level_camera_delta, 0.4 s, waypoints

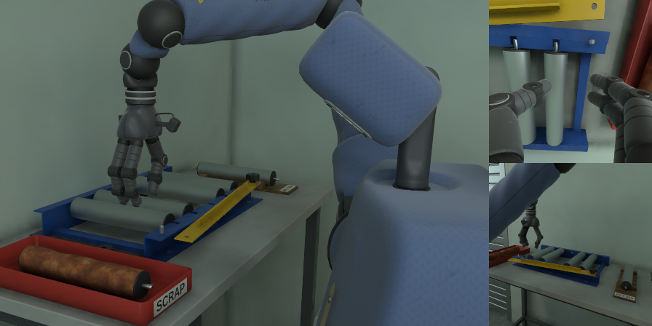R -203 295 1066, 0 100 -1, -40 -1 -92, 58, tips 0 -41 176, 15 40 178, -15 40 178. Base. Camera 416, 1 21 98, 100 -3 0

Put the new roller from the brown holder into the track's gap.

R548502640501500500501t500500500 B500500500
